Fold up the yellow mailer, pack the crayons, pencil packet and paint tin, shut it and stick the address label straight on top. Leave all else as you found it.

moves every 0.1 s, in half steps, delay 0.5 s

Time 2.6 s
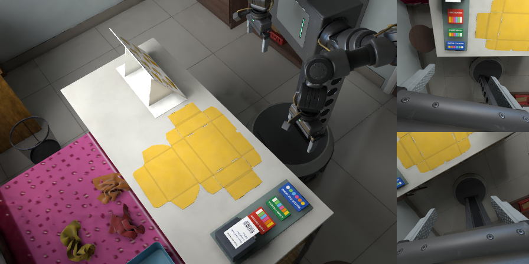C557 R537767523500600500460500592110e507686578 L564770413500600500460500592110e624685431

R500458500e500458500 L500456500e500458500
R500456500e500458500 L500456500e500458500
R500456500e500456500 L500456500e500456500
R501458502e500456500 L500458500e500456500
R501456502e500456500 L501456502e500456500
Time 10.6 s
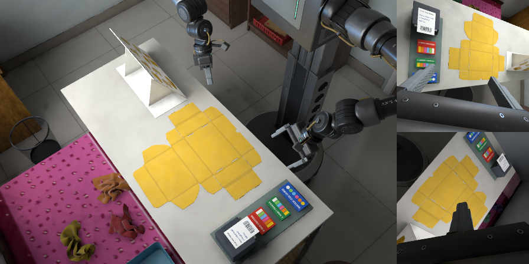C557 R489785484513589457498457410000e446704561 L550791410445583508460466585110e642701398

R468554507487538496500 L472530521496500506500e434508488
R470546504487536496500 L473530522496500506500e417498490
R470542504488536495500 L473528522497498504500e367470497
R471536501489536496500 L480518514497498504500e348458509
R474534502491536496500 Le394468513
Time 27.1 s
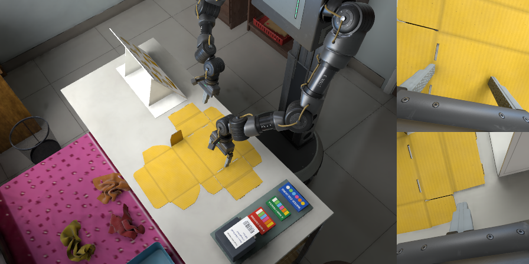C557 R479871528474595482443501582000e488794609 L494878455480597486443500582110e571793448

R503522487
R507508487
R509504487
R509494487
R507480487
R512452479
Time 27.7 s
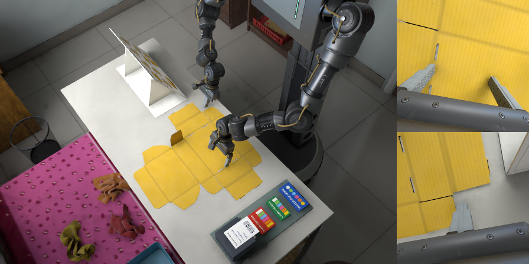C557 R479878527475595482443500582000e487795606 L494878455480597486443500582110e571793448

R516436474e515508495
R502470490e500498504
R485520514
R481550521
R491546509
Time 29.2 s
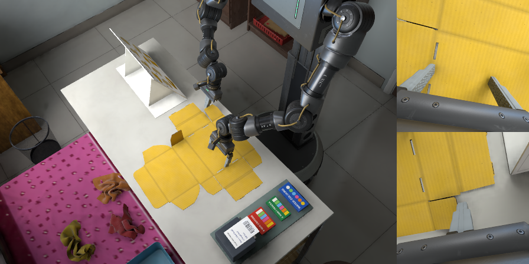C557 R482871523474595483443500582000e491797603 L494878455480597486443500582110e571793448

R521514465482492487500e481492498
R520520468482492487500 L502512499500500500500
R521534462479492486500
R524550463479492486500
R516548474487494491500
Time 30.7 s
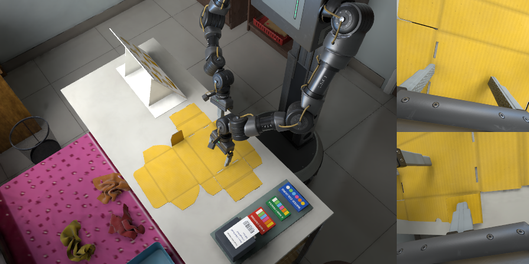C557 R498867500491592461438525574000e492798594 L494873455480597486443500582110e573793447

R470518439513504504540 L595496466506510517460
R478526437510504502540 L598510469496508511462
R485534438509504500531 L596524472487504502500
R491546442511504499500 L592544474482498491500
R497552450511504499500 L580554478479494484500
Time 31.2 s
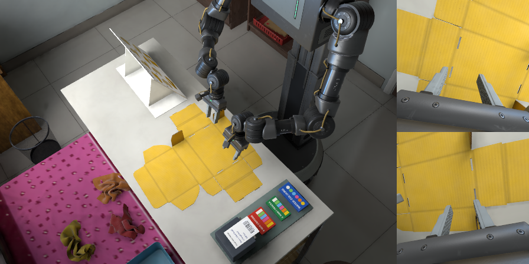C557 R485860491482595473439510578058e491796575 L512861448472596493441489580046e599796440

R500550469 L551540486485494487500
R499544489
R499532503 L503502501499500498500
R500520504
R500516504
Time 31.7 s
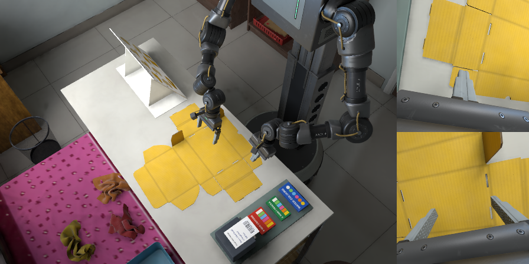C557 R481869475480597484442501581110e494788551 L536867441470595487444494583000e623792435

R502516504
hold
hold
hold
L497500499
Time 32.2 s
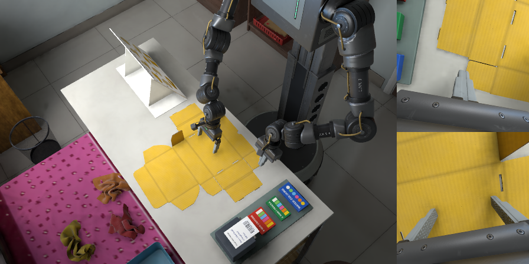C557 R481878473480597486442500582110e497786546 L540871440475595482443500582000e624792435

L498500496
L499500485500504500500
L499504476500506500500
L498528483
L494550496500502500500
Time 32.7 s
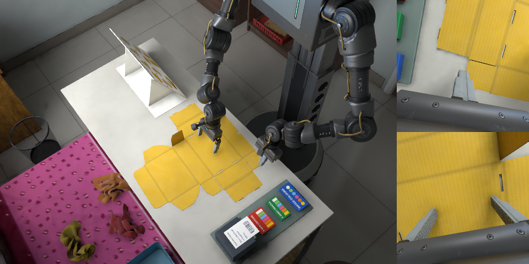C557 R481878473480597486442500582110e497786546 L540871440474595482443500582000e623792435

L492542506
L491522509
L493508513
L493502513
L492492511
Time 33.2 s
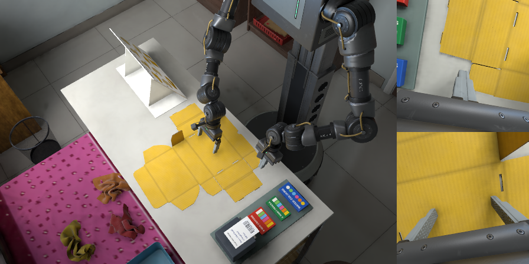C557 R481878473480597486442500582110e497787546 L541874437474595483445500583000e622792435

L492478511e499496494
L487450518
L482438522
L493472504
L508522480
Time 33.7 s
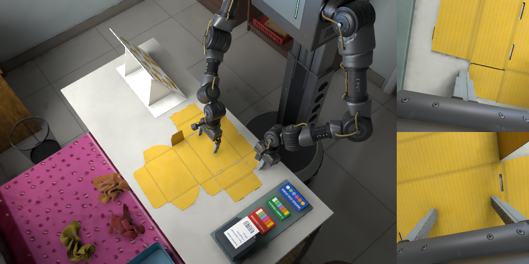C557 R481878473480597486442500582110e497787546 L539878439474595482445501583000e621793436

L512548474
L504548487
L496528504
L490504516
L487472520
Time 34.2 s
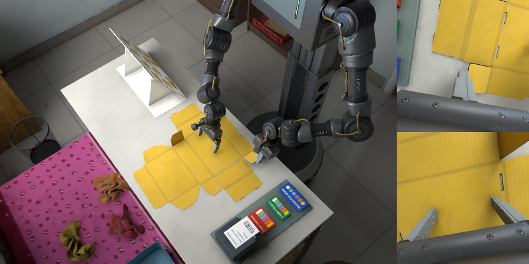C557 R481878473480597486442500582109e497786546 L538870441474595482445501584000e622793435

L486450521
L479444533
L472452543e480516519
Re502498495 L462470557e467520528
L456490564503502501500e462522530
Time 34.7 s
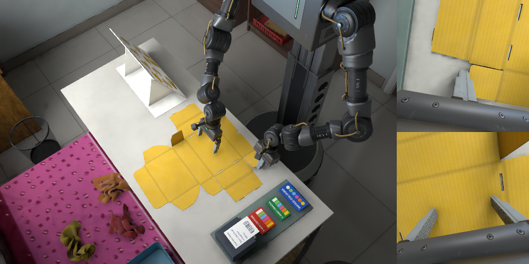C557 R481878473480597486442500582109e497786546 L538877440474595482445501583000e621793436

R496502497500500500500 L504502487500500500500e505496493
Le523486479
R497502499
hold
hold
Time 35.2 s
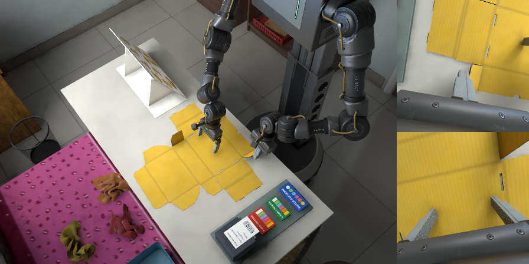C557 R481878473480597486442500581109e497787546 L532865450474595482445500583000e616797442

R499506503 L513510482499498498500
R500508504 L527526464501496497500
R500512504 L528544462502498499500
R500514504 L514550479
L499536498
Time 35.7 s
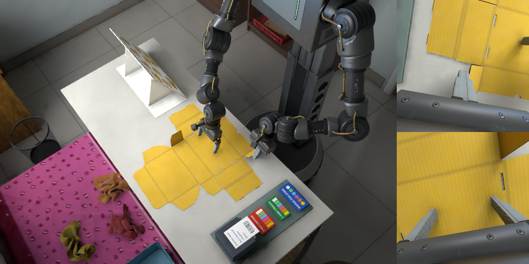C557 R481878473480597486442500581110e497787546 L534866446474595482445500583000e619796439

L488514513
L486490516
L487474518
L483462524
L476460537
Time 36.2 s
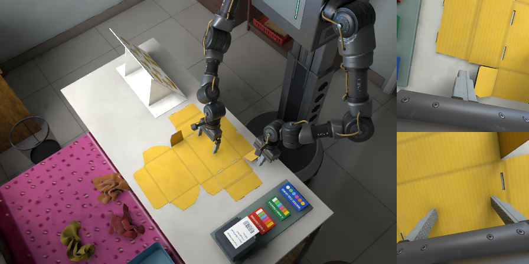C557 R481878473479597485442500581110e497787546 L539874440475595482444500583000e621794436

L463466552
L456480560e459520534
L460496554506502504500e470512520
L470510538513506509500e487504504
L476516532519508511500e500502500
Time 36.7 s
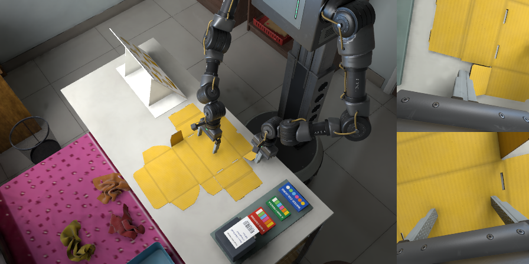C557 R481878473479597485442500581110e497787546 L536869445475595482444500583000e619796440

L478520531520508513500
L475536535520508513500
L477550534520508513500
L481548525513506509500
L490532512506502504500
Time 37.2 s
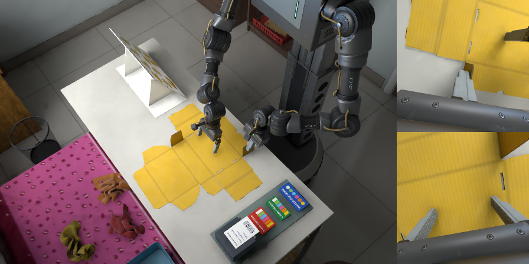C557 R481878473480597485442500581110e497787546 L527866458470595488446494584000e613799445

L496494504
L496458502
L497432499
L500418500498500501534
L516420510493498508500e532492488
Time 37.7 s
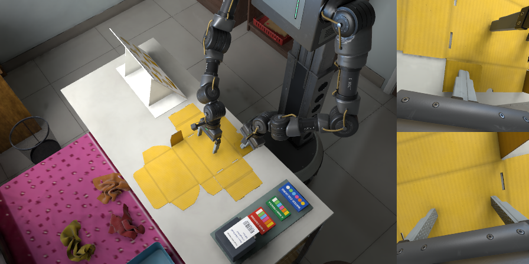C557 R481878473480597486442500581110e497787546 L522876465461592504452477585000e612800446

L534430519486494516500
L555454524485498519500e593480489
L571480521487508520500e603476495
L572504509487512520500e600474504
L556522492483508524500e582482517
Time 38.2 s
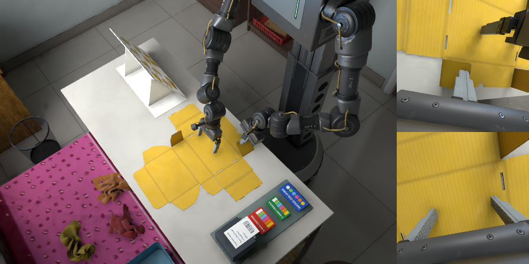C557 R481878473479597485442500581110e497786546 L521864466461592503452476585000e613799445

L536528482478500527500
L521526479474492524500
L507518479472484521500
L501512479470480517500
L500510482471478514500
